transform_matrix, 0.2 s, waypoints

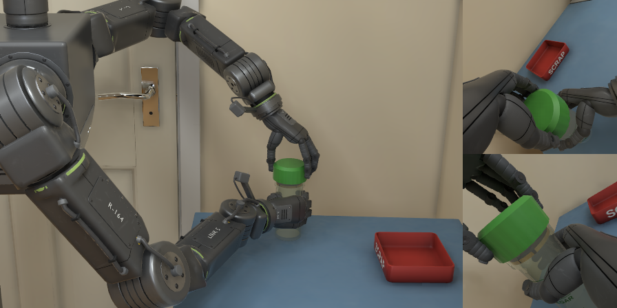R 493 242 897, 17 97 -16, 99 -17 0, 25, tips 13 16 103, 19 55 104, 4 51 104, -10 58 101, -22 67 92. L 483 217 966, -2 2 -100, -92 38 3, 60, tips 10 -6 105, 18 -79 106, 3 -79 105, -11 -76 103, -23 -74 92. Base. Camera 287 -1091 1466, 6 94 -34, 100 -6 1
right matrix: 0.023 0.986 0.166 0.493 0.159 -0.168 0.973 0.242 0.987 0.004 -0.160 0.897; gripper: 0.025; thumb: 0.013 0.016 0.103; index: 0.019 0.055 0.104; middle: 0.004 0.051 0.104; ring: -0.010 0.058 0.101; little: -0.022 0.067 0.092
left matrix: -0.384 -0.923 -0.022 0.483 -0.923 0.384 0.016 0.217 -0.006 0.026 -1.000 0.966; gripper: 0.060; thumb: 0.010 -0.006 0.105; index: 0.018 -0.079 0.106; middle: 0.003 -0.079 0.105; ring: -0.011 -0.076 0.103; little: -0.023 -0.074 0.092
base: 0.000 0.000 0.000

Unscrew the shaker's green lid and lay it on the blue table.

right matrix: 0.027 0.985 0.168 0.494 0.159 -0.170 0.972 0.242 0.987 0.000 -0.162 0.893; gripper: 0.009; thumb: 0.014 0.040 0.098; index: 0.017 0.039 0.100; middle: 0.004 0.045 0.102; ring: -0.011 0.052 0.099; little: -0.022 0.068 0.092
left matrix: 0.247 -0.969 -0.002 0.489 -0.969 -0.247 0.005 0.215 -0.006 0.001 -1.000 0.967; gripper: 0.045; thumb: 0.015 -0.038 0.099; index: 0.017 -0.062 0.106; middle: 0.003 -0.068 0.104; little: -0.023 -0.076 0.091
